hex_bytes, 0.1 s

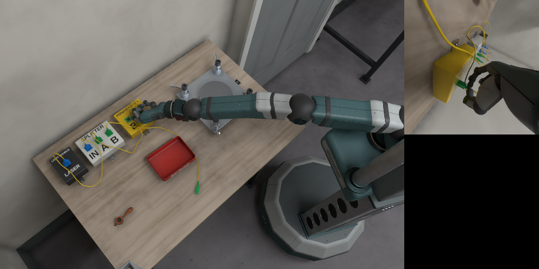R -179 1125 635, -66 34 67, -71 0 -70, 0, tips 19 36 106, 24 54 109, 7 45 63. Base. Camera 1199, 6 91 42, 100 -6 0

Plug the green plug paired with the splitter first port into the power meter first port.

80280277D7E47FC7F9E268008008007F18147FA8007F9821800800800
